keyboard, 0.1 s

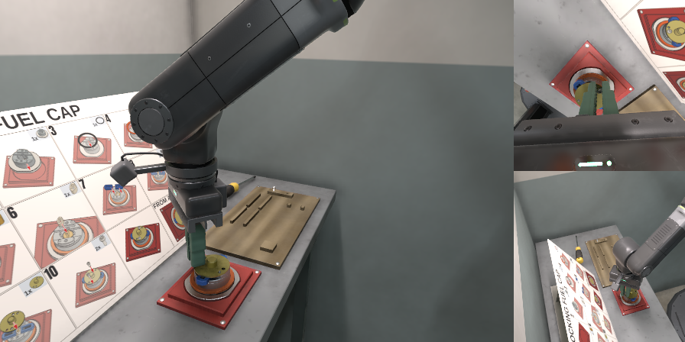R -85 294 414, 0 100 0, -45 0 89, 8. Base. Camera 344, 1 35 94, 100 -2 0

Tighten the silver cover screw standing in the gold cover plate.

> x1
